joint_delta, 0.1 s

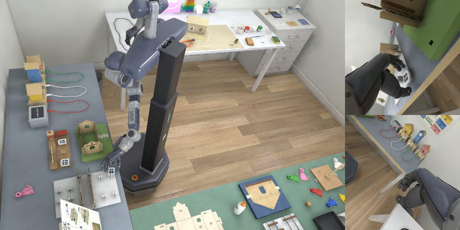R joints 86 71 -87 66 111 -82 -87, 409 -456 937, 1 6 -100, 44 89 6, 17, tips 15 31 124, 24 63 126, 6 63 125, -10 40 66, -21 40 59. L joints 83 -33 37 95 82 -44 -131, -50 446 764, -31 52 -80, -76 -64 -12, 55, tips 15 -12 124, 23 -83 125, 6 -81 125, -10 -40 66, -21 -39 60. Torso joints 638. Base. Camera -506 1072 2147, 19 -65 -74, -88 -45 17

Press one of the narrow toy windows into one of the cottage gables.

R500500500500500500500501t500500500i500500500m500500500r500500500l499500500 L500500500500500500500492t500496500i500504500m500503500r500500499l500501499 B500500500
